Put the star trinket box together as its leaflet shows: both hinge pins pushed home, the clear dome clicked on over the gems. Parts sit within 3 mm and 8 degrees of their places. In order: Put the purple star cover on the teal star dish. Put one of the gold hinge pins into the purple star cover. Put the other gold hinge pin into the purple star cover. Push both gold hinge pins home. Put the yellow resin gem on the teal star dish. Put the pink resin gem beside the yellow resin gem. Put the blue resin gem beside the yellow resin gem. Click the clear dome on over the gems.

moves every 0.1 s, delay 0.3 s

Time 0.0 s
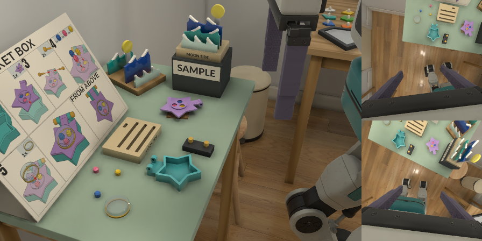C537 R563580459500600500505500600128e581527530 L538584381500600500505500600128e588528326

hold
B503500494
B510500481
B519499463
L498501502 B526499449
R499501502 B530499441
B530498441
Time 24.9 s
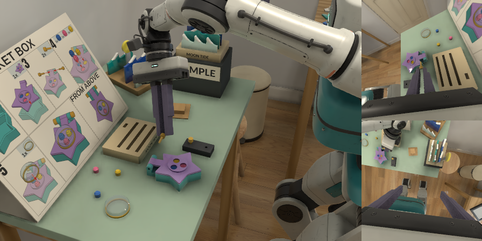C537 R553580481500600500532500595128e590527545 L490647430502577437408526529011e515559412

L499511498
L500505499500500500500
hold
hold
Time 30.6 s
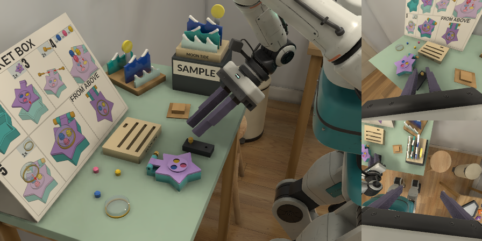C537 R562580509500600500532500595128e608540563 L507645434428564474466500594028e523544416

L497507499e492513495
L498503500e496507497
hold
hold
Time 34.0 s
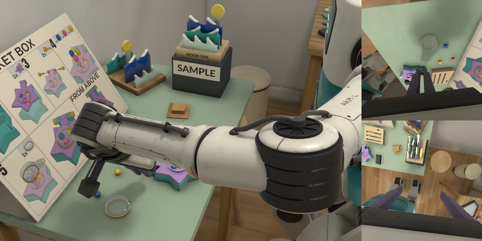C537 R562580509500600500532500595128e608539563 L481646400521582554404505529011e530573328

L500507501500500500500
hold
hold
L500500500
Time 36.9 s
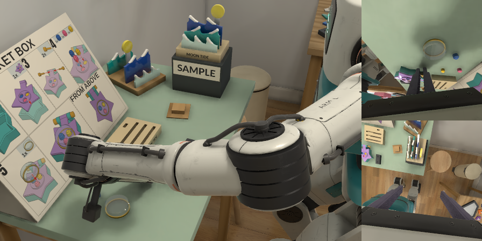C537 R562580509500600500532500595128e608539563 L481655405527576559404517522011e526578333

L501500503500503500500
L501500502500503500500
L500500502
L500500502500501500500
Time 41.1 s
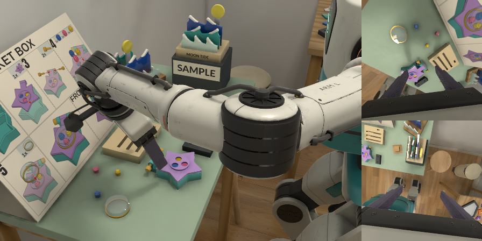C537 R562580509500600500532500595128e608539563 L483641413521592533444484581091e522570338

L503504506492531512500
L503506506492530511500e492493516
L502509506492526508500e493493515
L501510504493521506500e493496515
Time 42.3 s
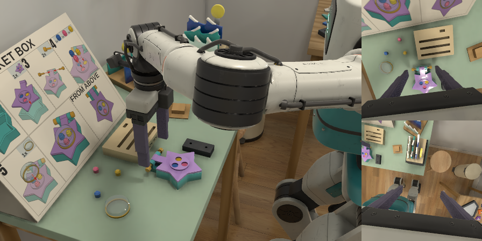C537 R562580509500600500532500595128e608540563 L485647418500600500537500593091e516564351

hold
L500503500
L500506500
L500510499
L501512499
L501513499
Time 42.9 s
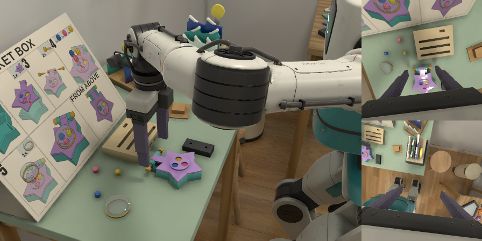C537 R562580509500600500532500595128e608540563 L485647418500600500537500593091e516564351

L500512500
L500510500
L500506500
hold
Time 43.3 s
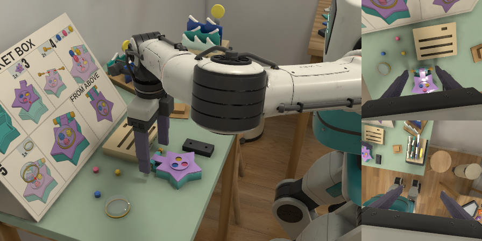C537 R562580509500600500532500595128e608540563 L485652418500600500537500593091e515566351

L500501500
L500500500500500500464
L500500500
hold
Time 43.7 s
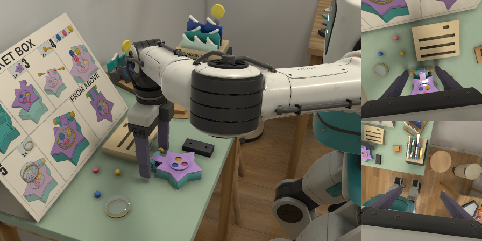C537 R562580509500600500532500595128e608540563 L485655418500600500537500593091e515567352

hold
hold
hold
hold
hold
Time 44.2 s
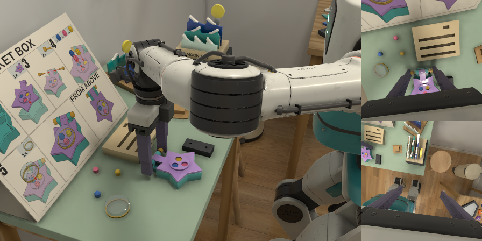C537 R562580509500600500532500595128e608540563 L485655418500600500537500593059e515567352

hold
L500500500500500500507
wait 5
L500500500500500500512
hold
hold
hold
hold
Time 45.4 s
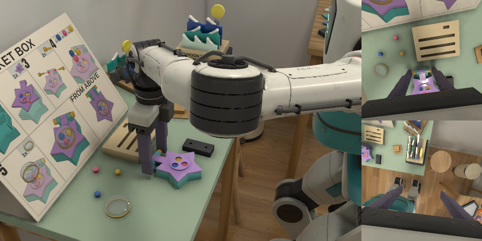C537 R562580509500600500532500595128e608540563 L485655418500600500537500593071e515567352

hold
L500496500
L498490499500499500500
L491482497500496500500
L481478495500491500460
L468482491500485499460e499494505
L459490488500481500460e496497510
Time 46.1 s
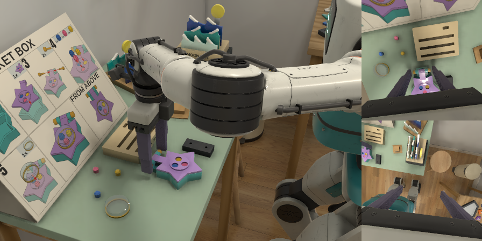C537 R562580509500600500532500595128e608540563 L485652418500600500535500593071e515566351

L461503488500482500500e495504510
L469514491500485501472e494509510
L481517495500491501500e496507507
L492513498500496501500
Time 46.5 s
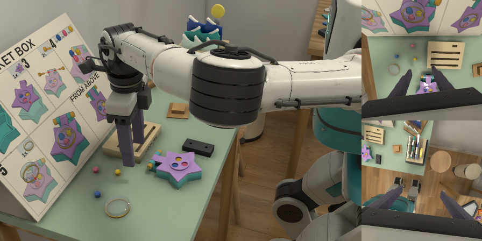C537 R562580509500600500532500595128e608539563 L472645414501600500516500599056e514565354

L498507499
hold
hold
hold
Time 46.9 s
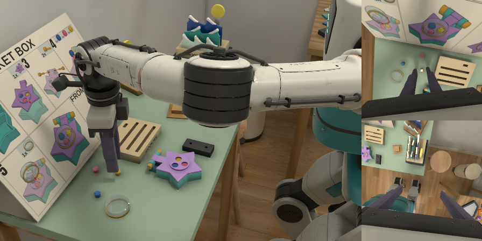C537 R562580509500600500532500595128e608539563 L463652411501600500500500600028e512568357

hold
L500502500
L500505500
L501509500
L501512500
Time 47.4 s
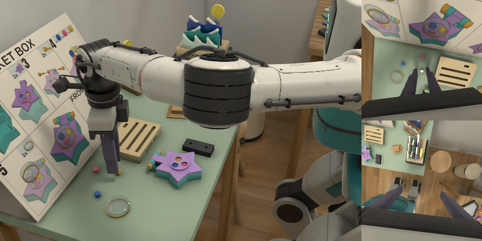C537 R562580509500600500532500595128e608539563 L463652411500600500500500600028e512568357

L501510500
L500506500
L500503500
hold
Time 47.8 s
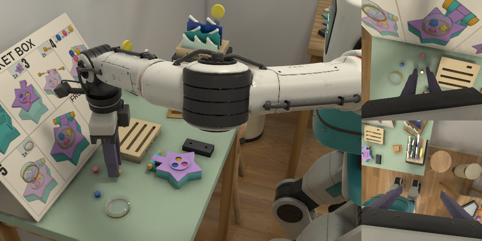C537 R562580509500600500532500595128e608539563 L463655411500600500500500600028e512570357

hold
L500500500500500500481
hold
hold
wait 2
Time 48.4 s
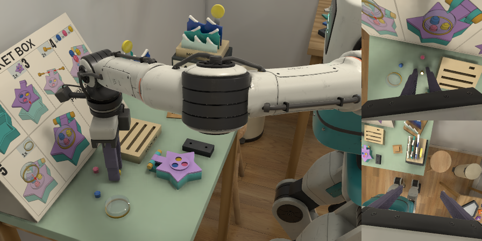C537 R562580509500600500532500595128e608539563 L463657411500600500500500600028e512570357

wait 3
L501496500
L502490500500501500500
L509482501500504500500
L518477503500508500500
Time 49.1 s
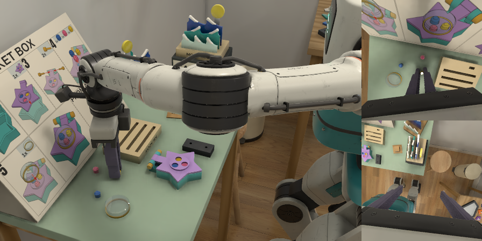C537 R562580509500600500532500595128e608539563 L463657411500600500500500600013e512570357

L530475505500513500500e508485488
L540477506499518499500e510486485
L547484506499521499500e510490485
L549491506500522499500e509494486
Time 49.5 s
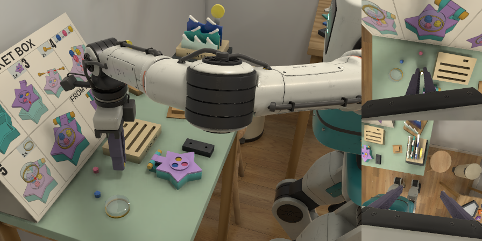C537 R562580509500600500532500595128e608539563 L467650412500600500507500600013e514567354

L544500506500520499500e506498490
L536507506500516499500
L523510504500510499500
L511509502500505499500
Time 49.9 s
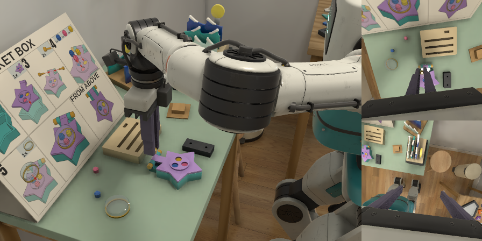C537 R562580509500600500532500595128e608540563 L489642415499600500540500592013e519562346

hold
hold
L500500500
hold
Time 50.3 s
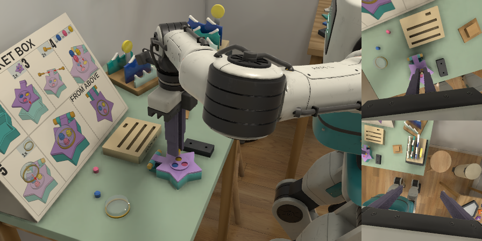C537 R562580509500600500532500595128e608540563 L498646416500600500552500586013e519563346

hold
L500502500
L500504500
L500506500
L500507500
L500506500
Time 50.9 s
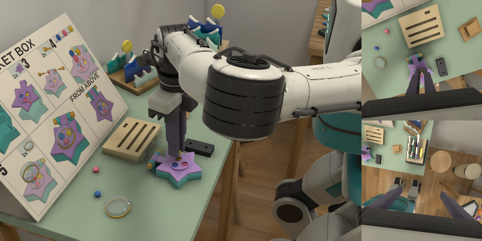C537 R562580509500600500532500595128e608540563 L498647416500600500552500585013e519564346

L500505500
L500504500
hold
hold
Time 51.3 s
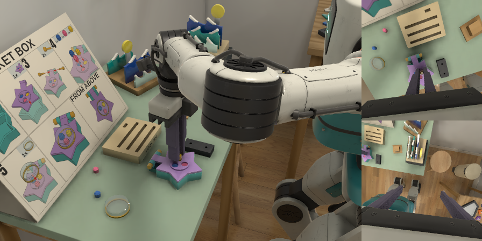C537 R562580509500600500532500595128e608540563 L498650416500600500552500585013e518565346

hold
hold
L500500500500500500510
L500500500500500500506
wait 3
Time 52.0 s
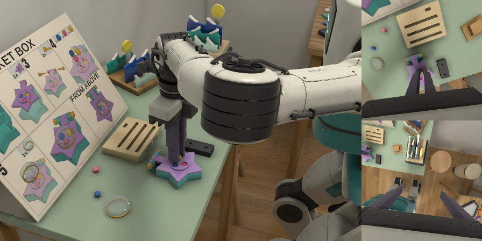C537 R562580509500600500532500595128e608540563 L498650416500600500552500585013e518565346

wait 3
L499496500
L497491499500499500509
L490486499500498500500
L480483499500496500500
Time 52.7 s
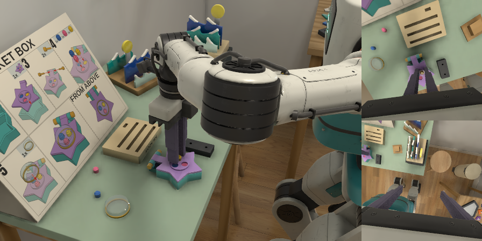C537 R562580509500600500532500595128e608540563 L498650416500600500552500585019e518565346

L467485499500493500500
L456489498500490500500e494495513
L450495497500488500500e491497519
L447500497500488500500
